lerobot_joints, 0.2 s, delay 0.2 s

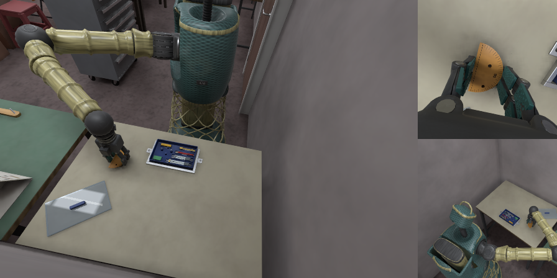R joints 115 66 61 118 96 80 -121, 632 -354 25, 0 0 -100, 17 99 0, 54. Torso joints 504. Base. Camera 1061 -32 776, -60 8 -80, 0 99 10
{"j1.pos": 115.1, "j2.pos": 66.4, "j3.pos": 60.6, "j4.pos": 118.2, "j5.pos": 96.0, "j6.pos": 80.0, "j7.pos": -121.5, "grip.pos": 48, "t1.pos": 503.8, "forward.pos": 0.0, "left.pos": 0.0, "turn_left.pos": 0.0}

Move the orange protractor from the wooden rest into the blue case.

{"j1.pos": 117.7, "j2.pos": 65.8, "j3.pos": 61.5, "j4.pos": 118.8, "j5.pos": 98.4, "j6.pos": 82.2, "j7.pos": -116.8, "grip.pos": 43, "t1.pos": 503.8, "forward.pos": 0.0, "left.pos": 0.0, "turn_left.pos": 0.0}
